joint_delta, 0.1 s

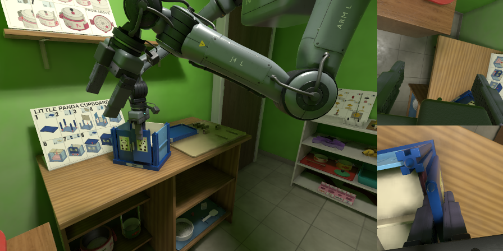R joints 50 34 -83 71 -63 -25 147, 461 -234 168, -1 1 -100, 46 89 0, 14. L joints 7 2 -21 114 20 -90 36, 524 127 410, 49 -11 -86, 47 -80 37, 94. Torso joints 755. Base. Camera 424 587 500, -20 -92 -33, -98 21 2

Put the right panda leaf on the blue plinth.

R492521502514508501492486 L500501500500500500500500 B500500500
